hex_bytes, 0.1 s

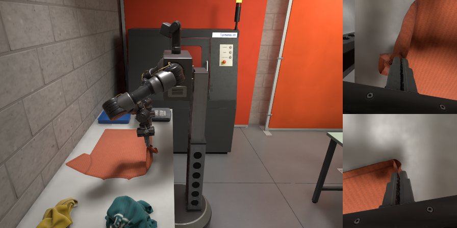R -176 869 1827, 14 99 1, 99 -14 -1, 3. L -148 782 1332, 12 99 0, -99 12 0, 2. Base. Camera 934, 0 39 92, 100 -1 0

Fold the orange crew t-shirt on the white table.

7FB7C77EB7BA7FC801FFF8008BB7CB8147FB802F58800800800
